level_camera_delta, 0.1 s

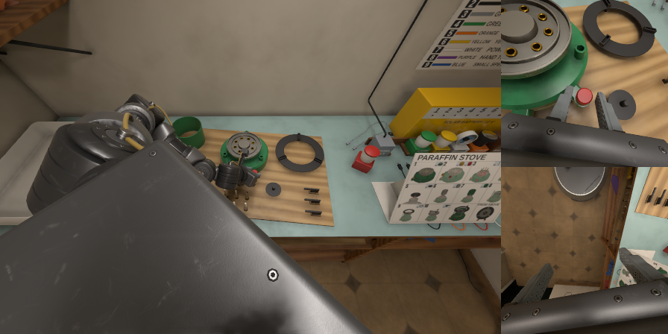R 423 336 -25, 0 100 0, -31 0 95, 110. L 14 699 450, 43 73 53, 78 0 -62, 38. Base. Head 43 56. Camera 780, 0 83 56, 100 0 0

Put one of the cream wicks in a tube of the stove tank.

R500500500 L498478498499500501500 B500500500
